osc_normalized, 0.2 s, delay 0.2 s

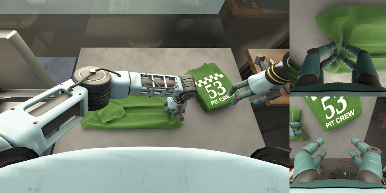R 331 -364 200, 0 1 -100, 0 -100 -1, 64, tips 18 -40 131, 19 39 131, -19 39 131, -19 -40 131. L 353 -138 16, 0 4 -100, -1 100 4, 3, tips 19 11 129, 19 -8 128, -19 -9 129, -19 9 129. Base. Head 0 64. Camera 114 -2 658, 43 0 -90, 0 -100 0

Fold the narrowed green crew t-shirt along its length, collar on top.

[0.000, 0.000, 0.000, 0.000, 0.000, 0.000, -0.14, 0.000, 0.000, 0.000, 0.000, 0.000, 0.000, 0.000, 0.000, 0.000, 0.000, 0.000, 0.000, -0.002, 0.013, 0.076, 0.000, 0.000, 0.000, 1.00, 0.000, 0.000, 0.000, 0.000, 0.000, 0.000, 0.000, 0.000, 0.000, 0.000, 0.000, 0.000, 0.000, 0.000, 0.000, 0.000, 0.000]
